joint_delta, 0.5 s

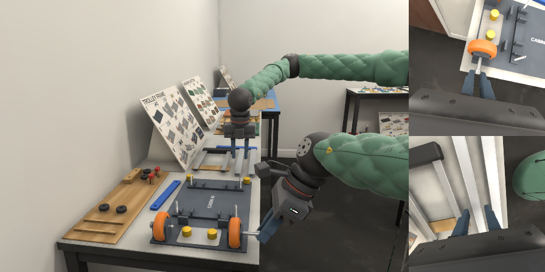R joints 92 42 -101 111 -92 80 -21, 715 -130 842, 0 0 -100, -100 0 0, 34. L joints 101 72 -116 135 52 -65 -107, 631 333 843, 48 0 -87, 0 -100 0, 14. Torso joints 582. Base. Camera 645 860 1218, 19 -94 -29, -98 -19 -3

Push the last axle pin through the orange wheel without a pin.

L500498501497501501499487 B500500500
